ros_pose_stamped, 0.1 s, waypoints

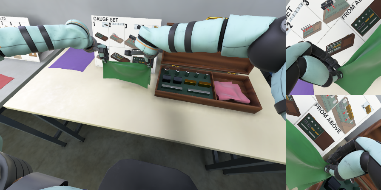R 581 84 156, 0 0 -100, 100 0 0, 0, tips 14 37 103, 18 47 105, 3 42 103. L 583 314 155, 0 0 -100, -100 0 0, 0, tips 14 -35 103, 18 -47 105, 4 -46 104. Base. Head 11 46. Camera 140 18 514, 58 14 -80, 20 -98 -3
right_pose: {position: {x: 0.5815, y: 0.0844, z: 0.1559}, orientation: {x: 0.707, y: 0.707, z: 0.000, w: 0.002}}
right_gripper: {position: 0.0000}
right_thumb: {thumb_x: 0.0142, thumb_y: 0.0371, thumb_z: 0.1028}
right_index: {index_x: 0.0182, index_y: 0.0469, index_z: 0.1052}
right_middle: {middle_x: 0.0029, middle_y: 0.0425, middle_z: 0.1031}
left_pose: {position: {x: 0.5830, y: 0.3141, z: 0.1546}, orientation: {x: -0.707, y: 0.707, z: 0.000, w: 0.001}}
left_gripper: {position: 0.0000}
left_thumb: {thumb_x: 0.0136, thumb_y: -0.0349, thumb_z: 0.1031}
left_index: {index_x: 0.0180, index_y: -0.0468, index_z: 0.1048}
left_middle: {middle_x: 0.0041, middle_y: -0.0459, middle_z: 0.1043}
base: {forward: 0.0000, left: 0.0000, turn_left: 0.000}
head: {pan: 0.201, tilt: 0.800}

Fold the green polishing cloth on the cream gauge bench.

right_pose: {position: {x: 0.5819, y: 0.0843, z: 0.1480}, orientation: {x: 0.708, y: 0.706, z: 0.000, w: 0.002}}
right_thumb: {thumb_x: 0.0173, thumb_y: 0.0635, thumb_z: 0.0875}
right_index: {index_x: 0.0159, index_y: 0.0256, index_z: 0.0941}
right_middle: {middle_x: 0.0039, middle_y: 0.0361, middle_z: 0.0994}
left_pose: {position: {x: 0.5837, y: 0.3149, z: 0.1473}, orientation: {x: -0.707, y: 0.707, z: 0.000, w: 0.001}}
left_thumb: {thumb_x: 0.0169, thumb_y: -0.0624, thumb_z: 0.0875}
left_index: {index_x: 0.0161, index_y: -0.0267, index_z: 0.0946}
left_middle: {middle_x: 0.0042, middle_y: -0.0374, middle_z: 0.0999}
base: {forward: 0.0000, left: -0.0009, turn_left: 0.000}
head: {pan: 0.190, tilt: 0.799}
